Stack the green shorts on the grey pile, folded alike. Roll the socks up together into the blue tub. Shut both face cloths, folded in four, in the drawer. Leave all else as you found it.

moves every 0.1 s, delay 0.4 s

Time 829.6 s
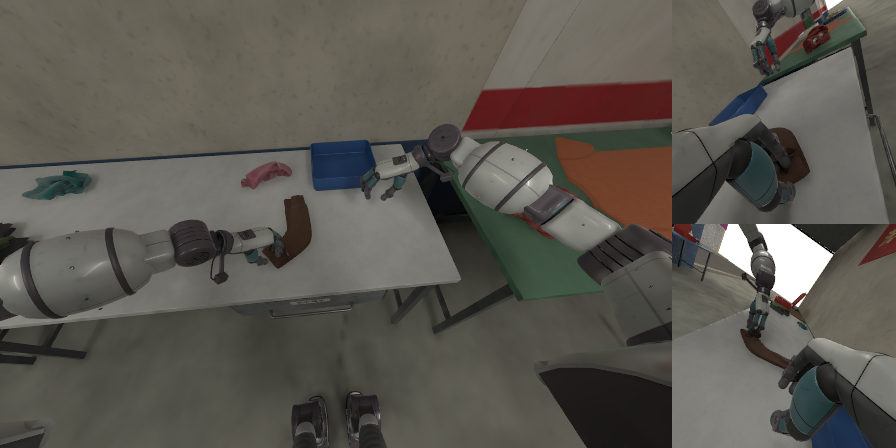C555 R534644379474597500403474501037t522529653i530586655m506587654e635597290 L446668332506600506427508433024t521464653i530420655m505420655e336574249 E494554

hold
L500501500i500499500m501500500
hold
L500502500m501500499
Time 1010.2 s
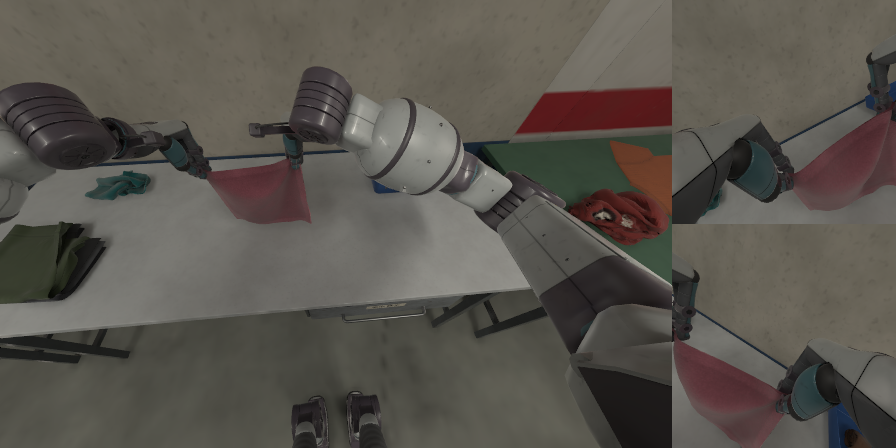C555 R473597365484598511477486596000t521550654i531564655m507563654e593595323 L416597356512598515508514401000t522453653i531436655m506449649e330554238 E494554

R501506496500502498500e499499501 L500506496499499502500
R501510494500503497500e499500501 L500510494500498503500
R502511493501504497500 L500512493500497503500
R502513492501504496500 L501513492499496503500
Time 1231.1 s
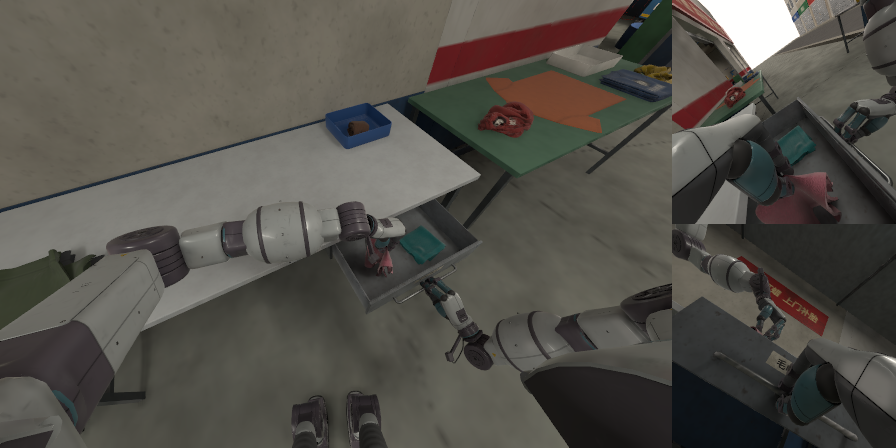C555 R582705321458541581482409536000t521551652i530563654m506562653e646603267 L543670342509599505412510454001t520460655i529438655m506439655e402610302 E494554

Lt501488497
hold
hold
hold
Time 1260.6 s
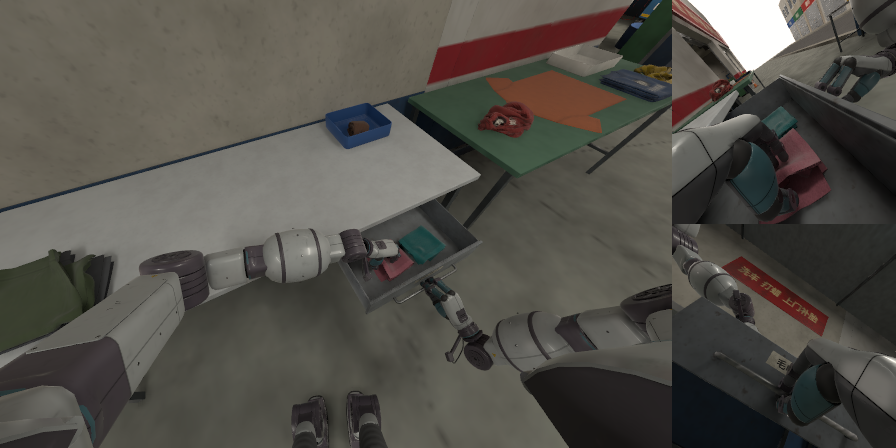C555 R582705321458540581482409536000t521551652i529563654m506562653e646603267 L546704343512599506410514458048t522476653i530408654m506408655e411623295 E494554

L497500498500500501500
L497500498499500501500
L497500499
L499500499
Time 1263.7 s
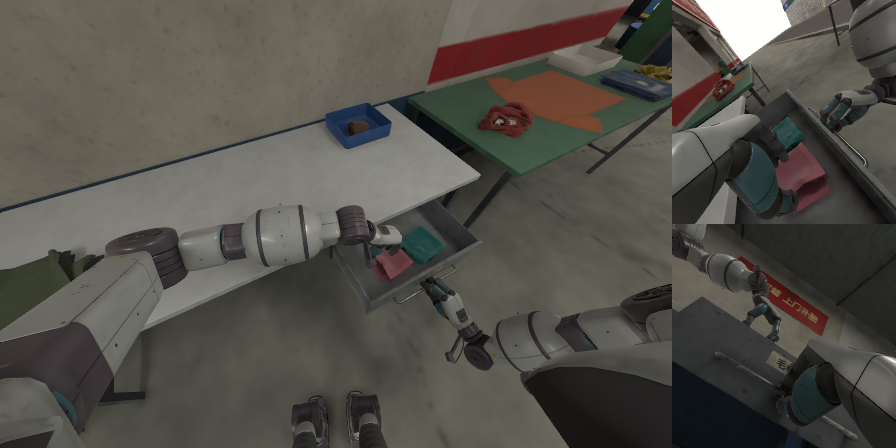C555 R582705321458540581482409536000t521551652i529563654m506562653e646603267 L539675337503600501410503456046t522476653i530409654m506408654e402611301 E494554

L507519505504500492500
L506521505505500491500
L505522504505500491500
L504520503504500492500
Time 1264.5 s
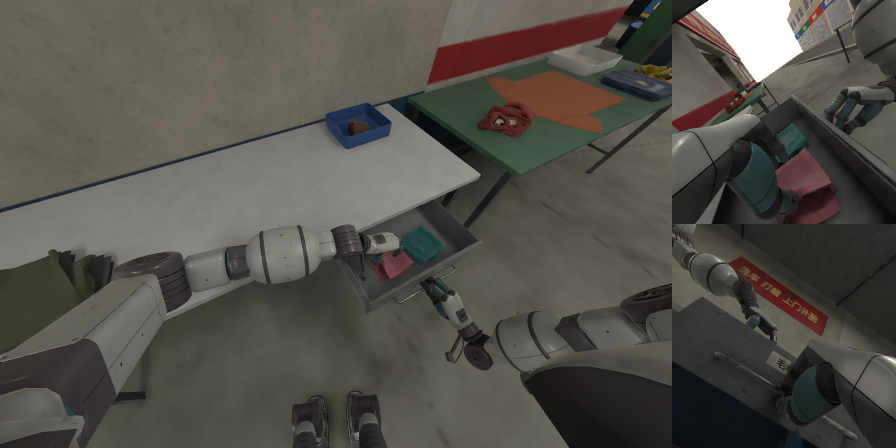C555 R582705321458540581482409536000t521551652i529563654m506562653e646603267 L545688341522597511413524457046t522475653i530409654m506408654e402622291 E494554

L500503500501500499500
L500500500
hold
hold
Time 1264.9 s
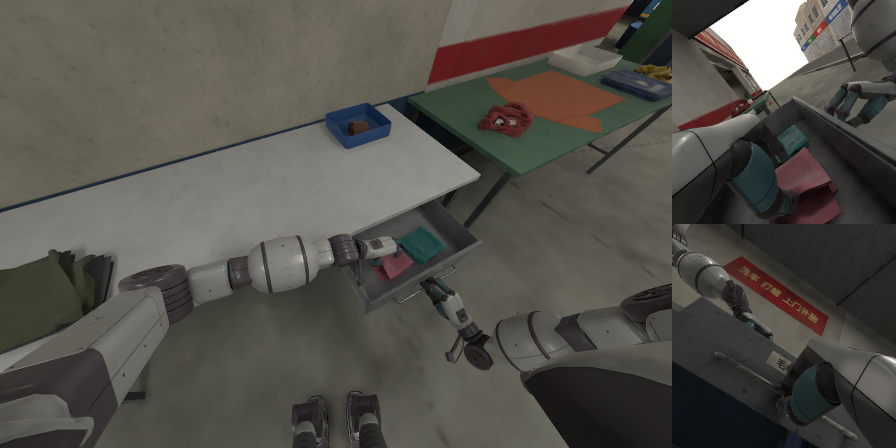C555 R582705321458540581482409536000t521551652i529563654m506562653e646603267 L546694343530594515415533458046t522475653i530409654m506408654e402627286 E494554

L503500501499500501500
L506500504
L509500505499500501500
L509500505499500502500
L509501505499500503500
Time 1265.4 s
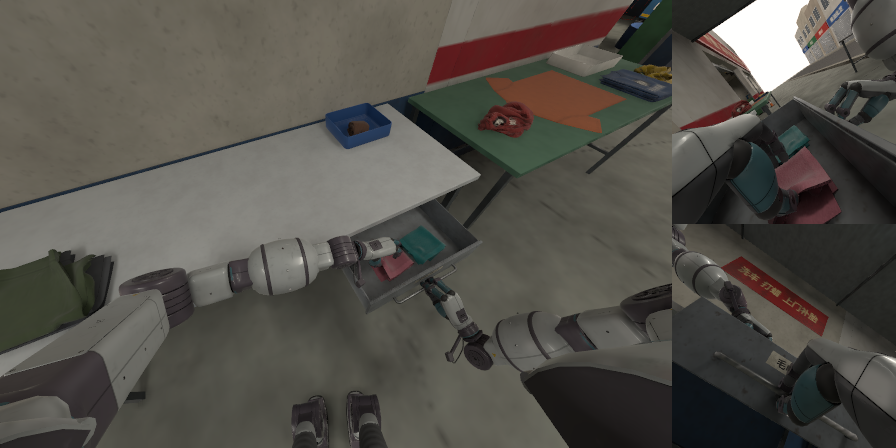C555 R582705321458540581482409536000t521551652i529563654m506562653e646603267 L547694343530594516416534459046t522475653i530409654m506408654e402627286 E494554

L509501505499500503500
L510502505499500502500
L509503505499500503500
L507504504498500503500
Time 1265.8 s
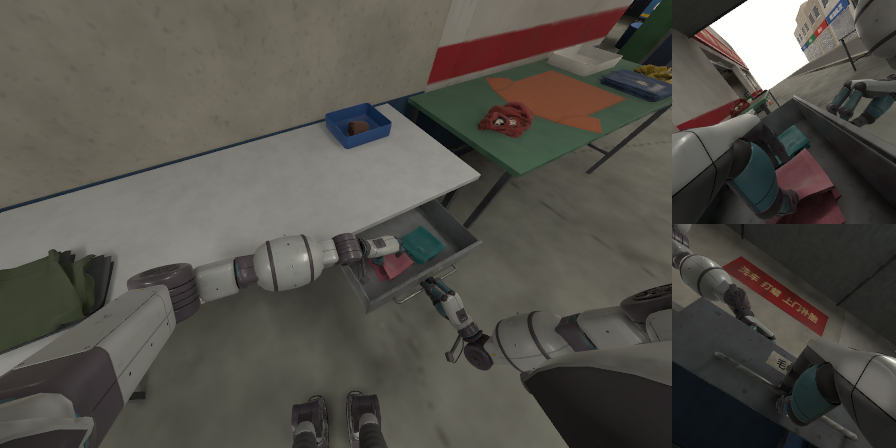C555 R582705321458540581482409536000t521551652i529563654m506562653e646603267 L550695344529595514415532458046t522475653i530409654m506408654e406627289 E494554

L505504503498500503500
L501507501
L500509499500500501500
L498510498e501501500
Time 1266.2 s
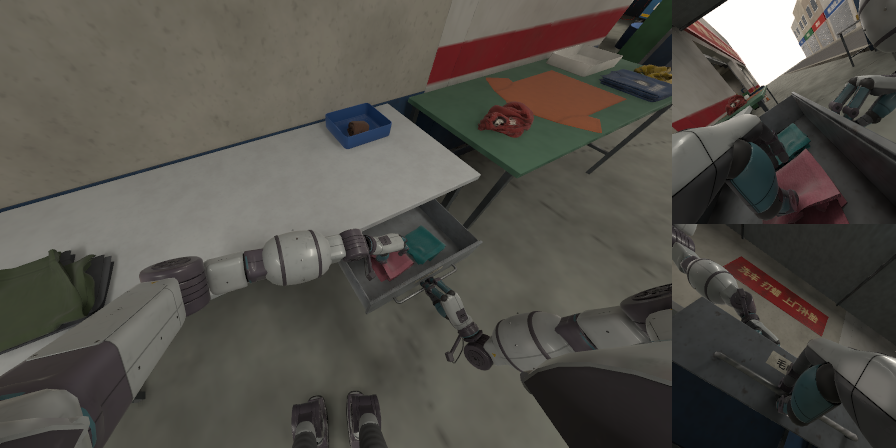C555 R582705321458540581482409536000t521551652i529563654m506562653e646603267 L553696346525596512414527458046t522475653i530409654m506408654e411626293 E494554

L498509498
L498507499
L498507499
L498506499t499500500
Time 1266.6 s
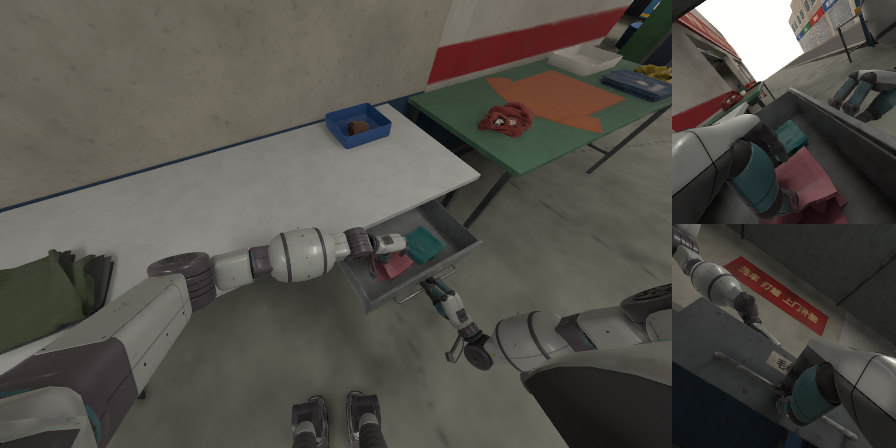C555 R582705321458540581482409536000t521551652i529563654m506562653e646603267 L554699347522597511413524457046t522475653i530409654m506408654e414625294 E494554

L498505498
hold
Lt500502501
hold
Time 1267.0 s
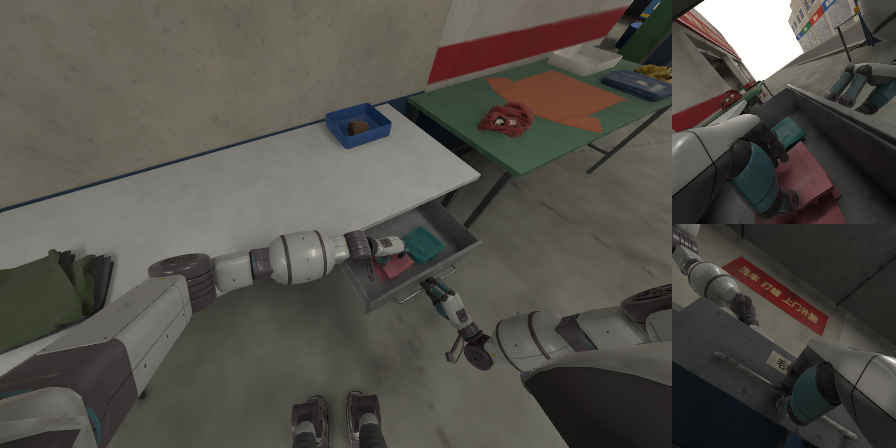C555 R582705321458540581482409536000t521551652i529563654m506562653e646603267 L553702347522597511413524457046t522475653i530409654m506408654e414625294 E494554

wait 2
L500502500t501503500
L500503500
L499502499
L498501498t501503500
L497501498t501503501
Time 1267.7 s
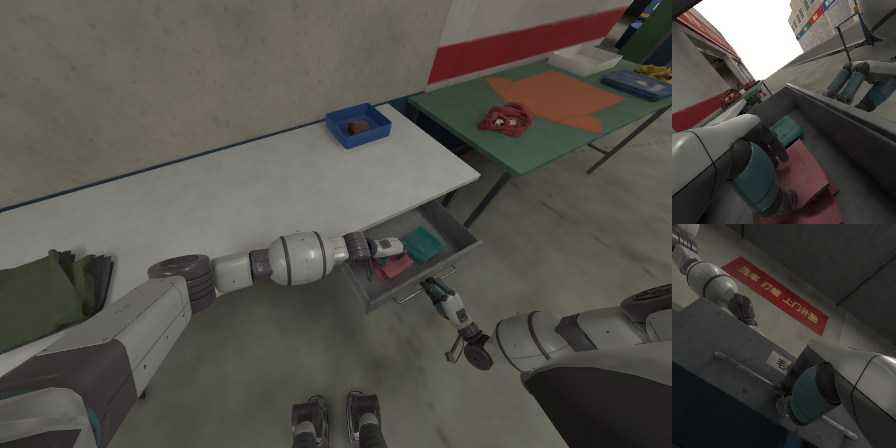C555 R582705321458540581482409536000t521551652i529563654m506562653e646603267 L553703346521597511413524457045t521474653i530409654m506408654e414626293 E494554

L497502498
L497502498t501503501
L497502498t501504500
hold
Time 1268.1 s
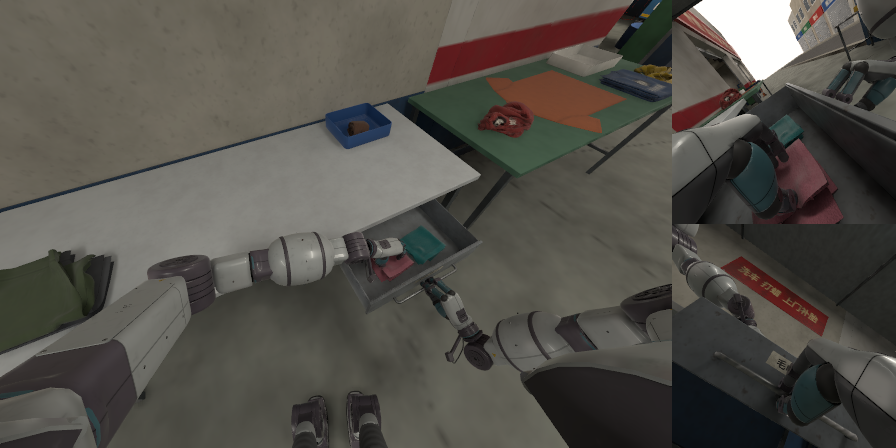C555 R582705321458540581482409536000t521551652i529563654m506562653e646603267 L552703346521597511413524457045t521474653i530409654m506408654e414626293 E494554

hold
hold
L499496500
L499491500t500504501
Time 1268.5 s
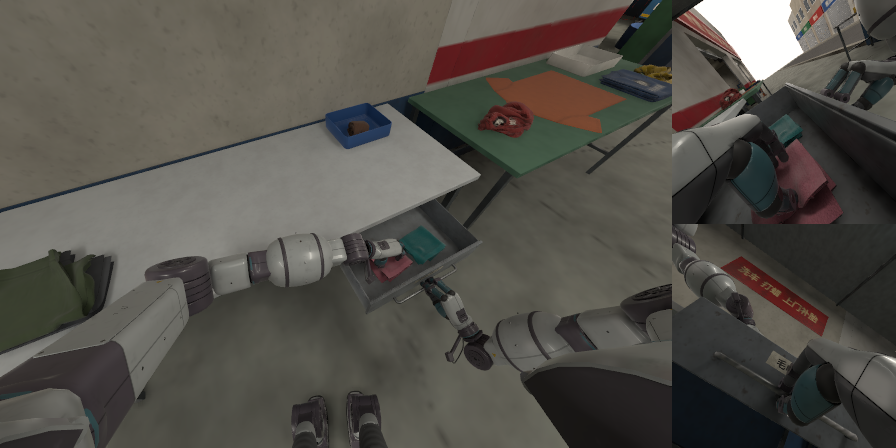C555 R582705321458540581482409536000t521551652i529563654m506562653e646603267 L551704345521597511413524457045t522474653i530409654m506408654e412626292 E494554

L498486500
L498482500
L497478499t500498500
L496477497t500497499
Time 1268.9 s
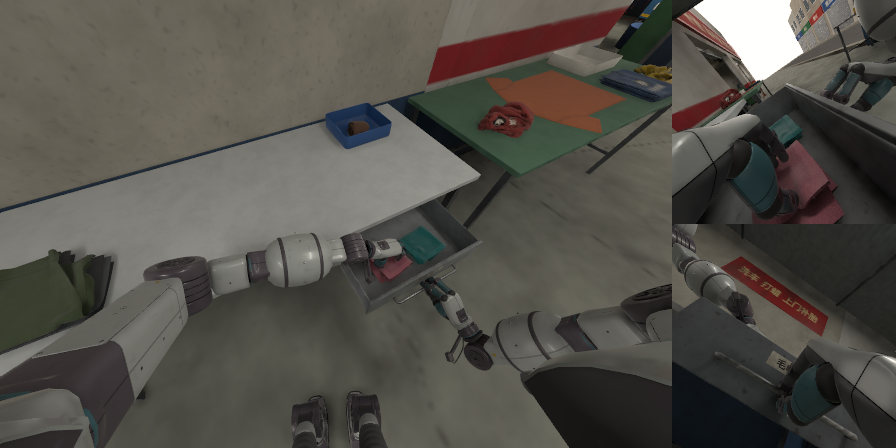C555 R582705321458540581482409536000t521551652i529563654m506562653e646603267 L551702345521597511413524457047t522476653i530409654m506408654e412626292 E494554

L493480496t500497499
L491483495
L491486495
L493489496
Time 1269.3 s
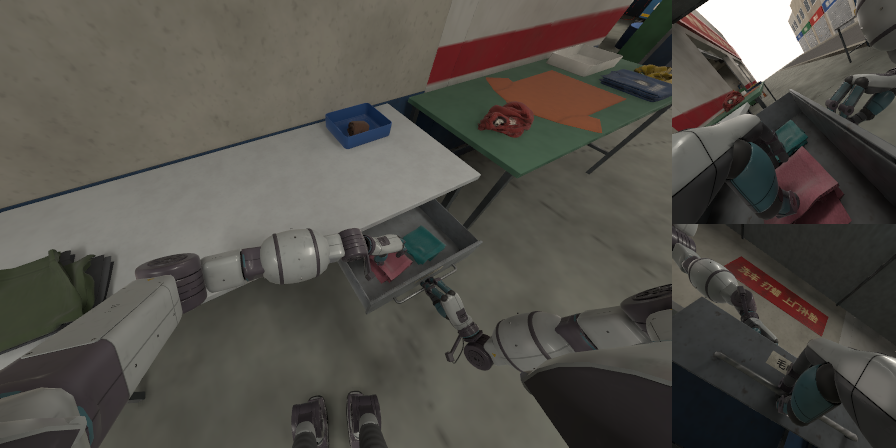C555 R582705321458540581482409536000t521551652i529563654m506562653e646603267 L550694345522597511413524457049t522478654i530409654m506408654e409624293 E494554

L496494498
hold
hold
hold
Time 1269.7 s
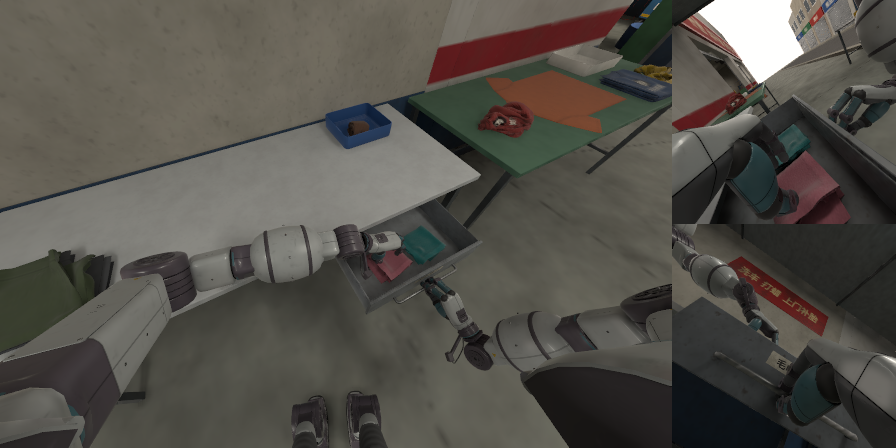C555 R582705321458540581482409536000t521551652i529563654m506562653e646603267 L546687343522597511413524457047t522476653i530409654m506408654e404622293 E494554

L500491499t500504500i500495500m500496500
L499482499499499501500t500508500i500492500m500492500
L498477499t500511500i500489500m500490500e495490506
L497478498499499501500t500511500i500489500m500489500e495490506
L496476498499499501500t500511500i500489500m500489500e494491505
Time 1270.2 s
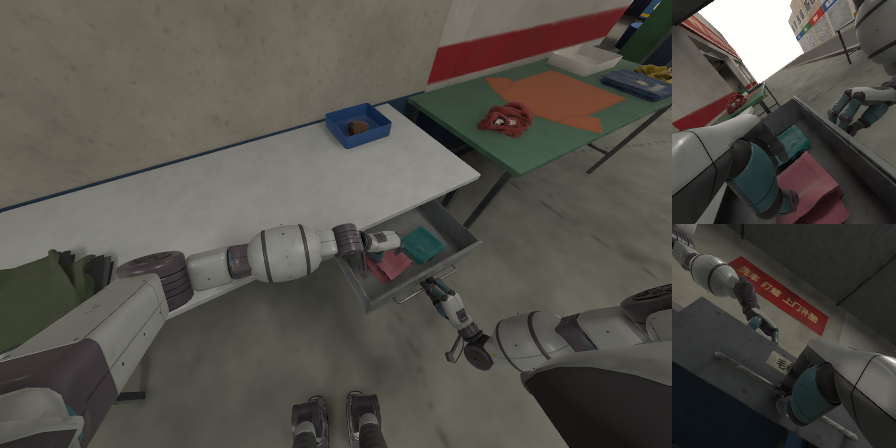C555 R582705321458540581482409536000t521551652i529563654m506562653e646603267 L546686342522597511413524457047t522476653i530409654m506408654e403621293 E494554

L495474497499498501500t500511500i500489500m500489500e493491505
L494473496499498501500t500512500i500489500m500489500
L492472495499498502500t500512500i500490500m500489500
L486470495499498502500t500511500i500491500m500489500
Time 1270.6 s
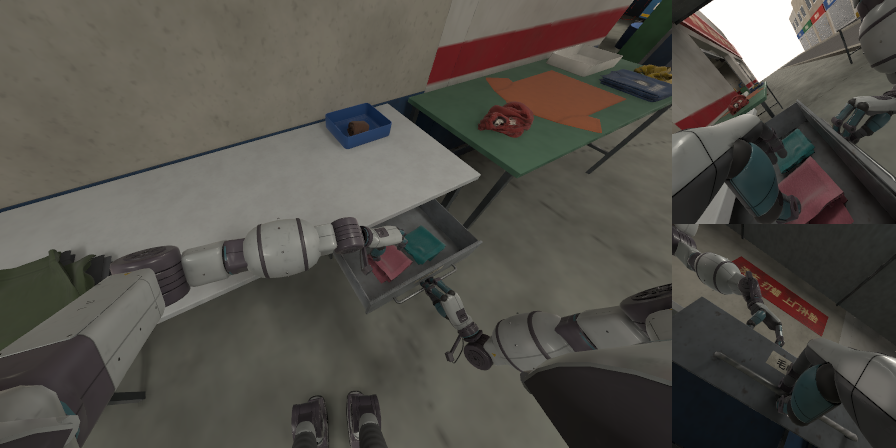C555 R582706321458540581482409536000t521551652i529563654m506562653e646603267 L545678342520597510413523456068t522486653i530397654m506398654e401618295 E494554

L479469495499497502500t500510499i500491500m500489500
L471468496499496502500t500509499m500490500
L465467496499496502500i500496500e470478496
L460469496499497502500i500496499e465475493
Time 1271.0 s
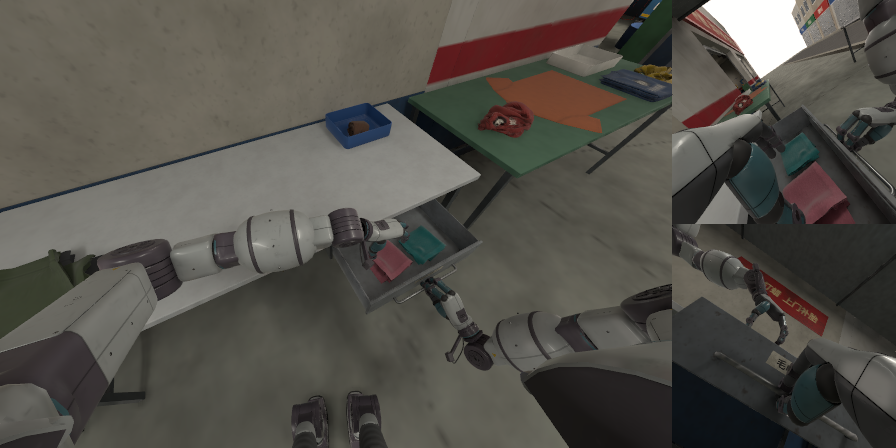C555 R582705321458540581482409536000t521551652i529563654m506562653e646603267 L542666340518598510414521453097t522501653i530383654m506383654e398614296 E494554

L457473497499496502500e463476489
L456479498498495502500e464479485
L456484498498495501500e465480482
L456487499498494502500
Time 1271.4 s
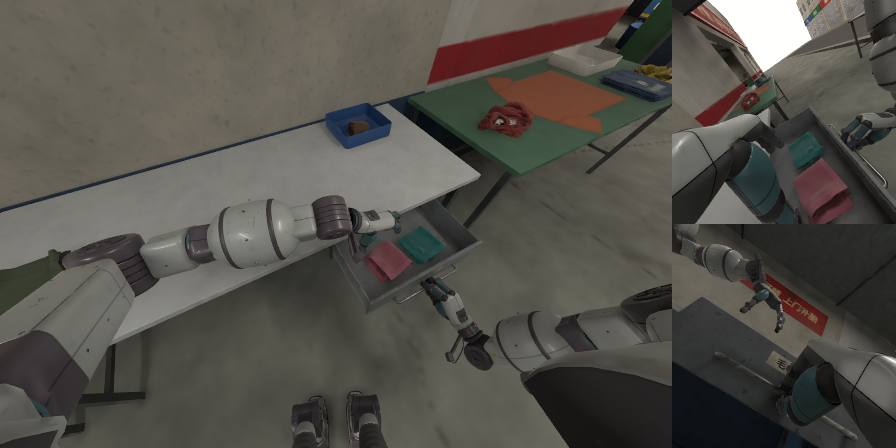C555 R582705321458540581482409536000t521551652i529563654m506562653e646603267 L530652339515598509416518448119t521513652i530373654m505370655e387607295 E494554

L456489499498494502500
L457490500499494502500
L457491501499494501500
L458493502498495501500e472479477
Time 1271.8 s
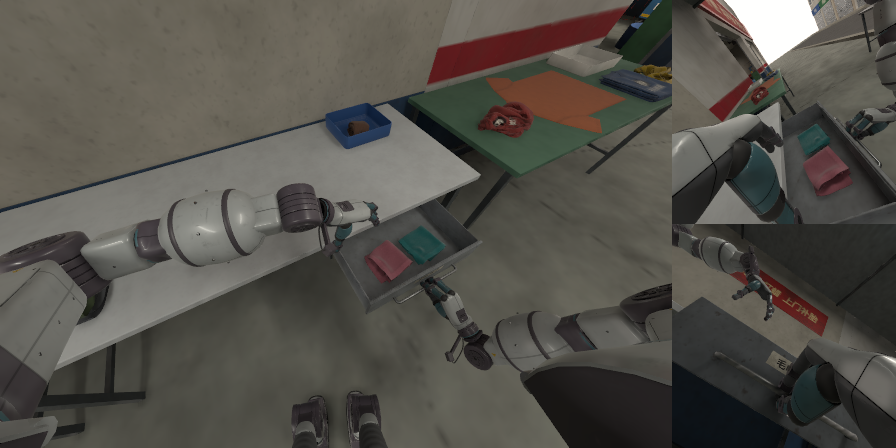C555 R582706321458540581482409536000t521551652i529563654m506562653e646603267 L511643338513599509420516442119t521514652i530370653m505370654e372598289 E494554

L460494503498495501500e475479478
L463495503499495502500e478482478
L465496502499495502500e481484478
L468497502499496501500e483485480
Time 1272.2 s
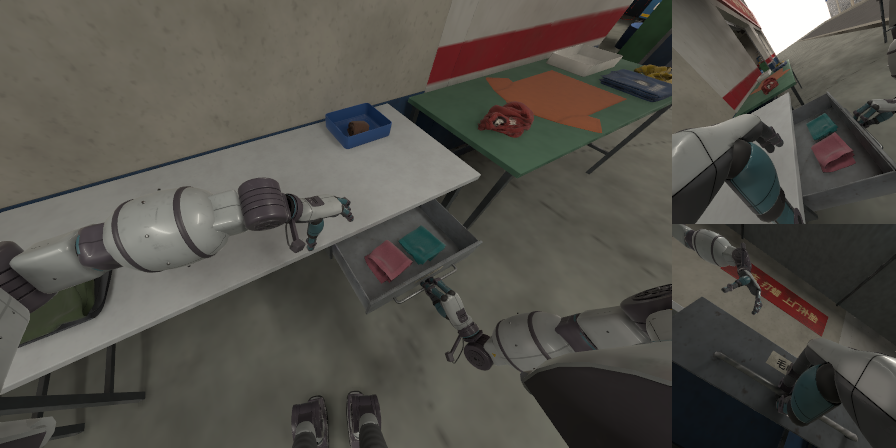C555 R582705321458540581482409536000t521551652i529563654m506562653e646603267 L493638338510599508425513435119t521514652i530370653m505370654e358591278 E494554

L470498502499497501500
L473499503499497501500
L475498503500497501500
L477499503500497501500
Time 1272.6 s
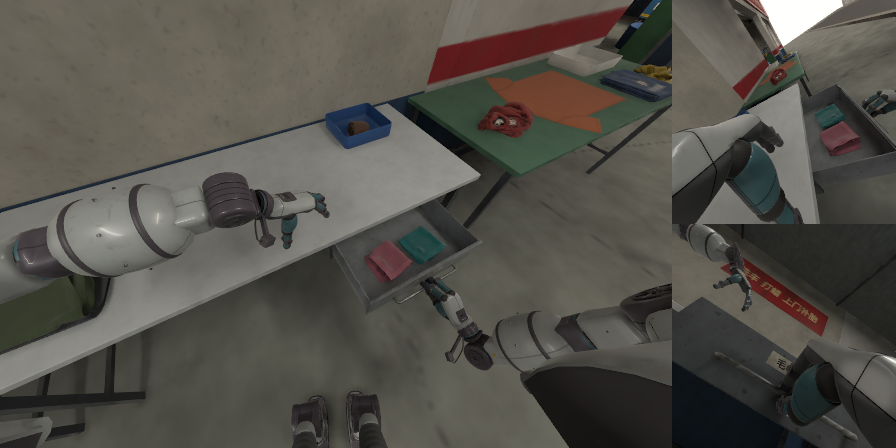C555 R582706321458540581482409536000t521551652i529563654m506562653e646604267 L476636339508599507430511429119t521514652i530370653m505370654e348583269 E494554

L479499502500497501500
L487500501
hold
hold
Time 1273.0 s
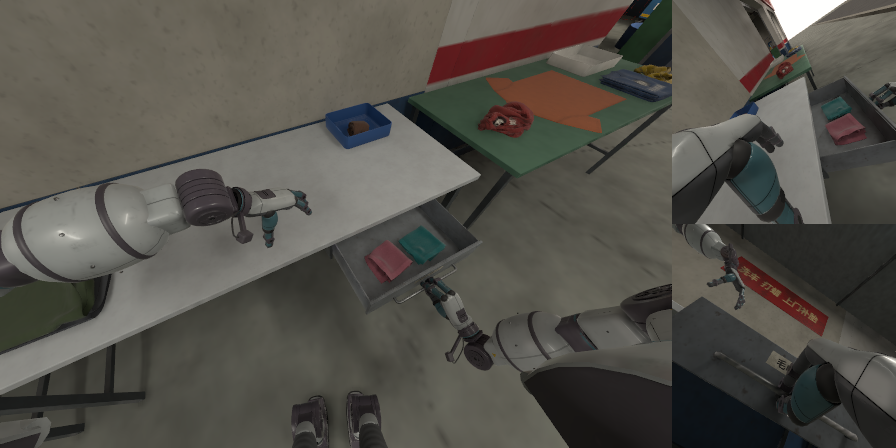C555 R582705321458540581482409536000t521551652i529563654m506562653e646603267 L464635340506600507433509426119t521514652i530370653m505370654e342577261 E494554

hold
hold
hold
hold
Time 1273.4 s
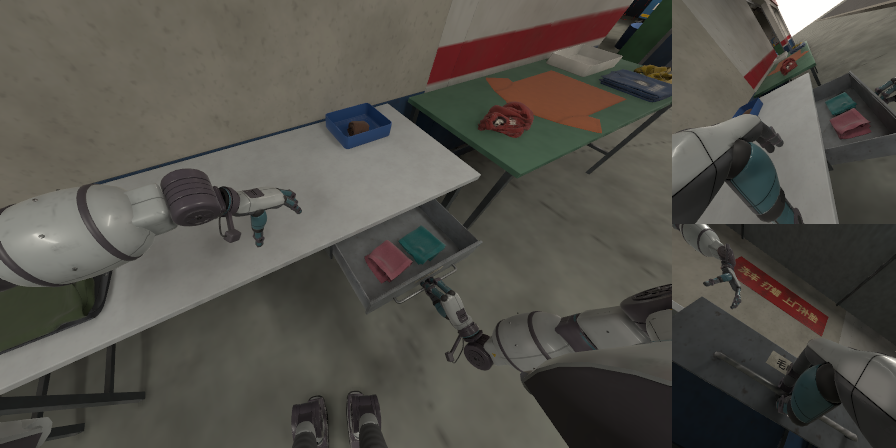C555 R582705321458540581482409536000t521551652i529563654m506562653e646603267 L458635341506600507435509424119t521514652i530370653m505370654e340575257 E494554

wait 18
Rt505532485i499478490m501495497
hold
hold
hold
Ri499479490m500494496
hold
hold
Rt506532485i499478489m501496497
hold
hold
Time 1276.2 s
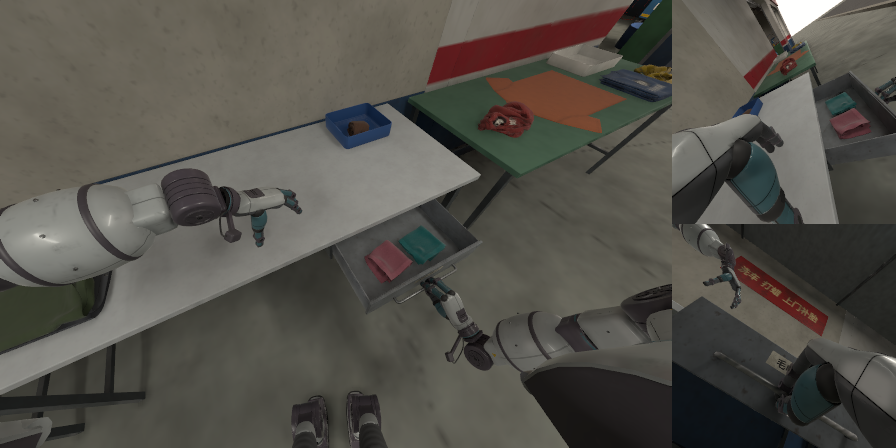C555 R582705321458541581482409536000t520551652i529563654m505561652e646603267 L458635341505600507435509424119t521514652i530370653m505370654e340575257 E494554

Ri497481492m500495497
Ri497482492
Ri496484493
Ri496485494m501496498
Ri498481492
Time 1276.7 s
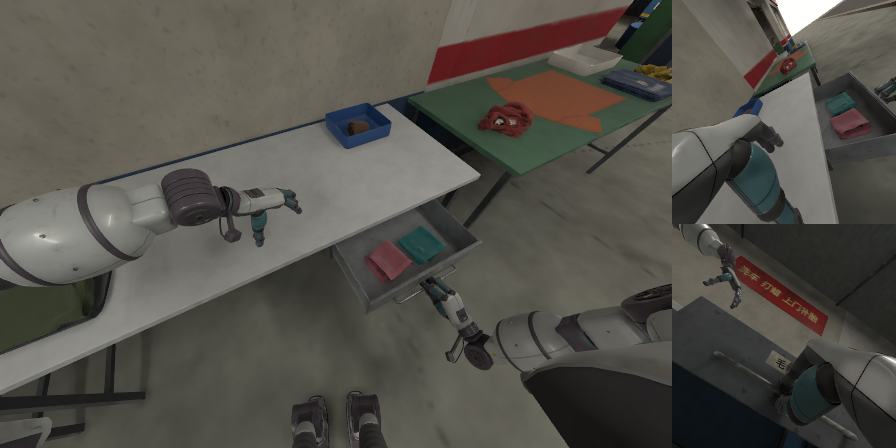C555 R583705322458541581482409536000t522551652i532563654m506562652e646603267 L458635341505600507435509424119t521514652i530370653m505370654e340575257 E494554

Ri499479490
Ri499478490m500494497
Ri501476488
Ri500477489m501495497
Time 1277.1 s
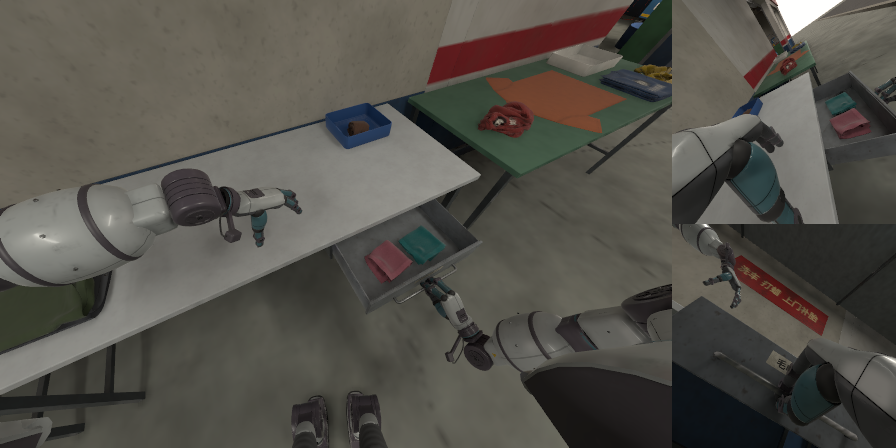C555 R582705321458541581482409537000t521551652i530563654m505562652e646603267 L458635341505600507435509424119t521514652i530370653m505370654e340575257 E494554

Ri499479490m501497498
hold
Rm500495497
hold
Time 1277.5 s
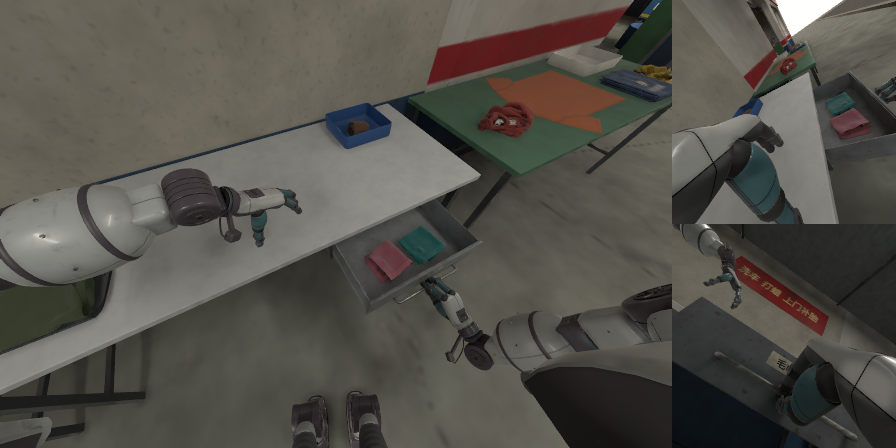C555 R582705321458541581482409537000t521551652i529563654m505561652e646603267 L458635341505600507435509424119t521514652i530370653m505370654e340575257 E494554

hold
Ri498480491m501496498
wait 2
Ri498481491m500495496
hold
Ri498479490m500495497
Ri500476489m501496498
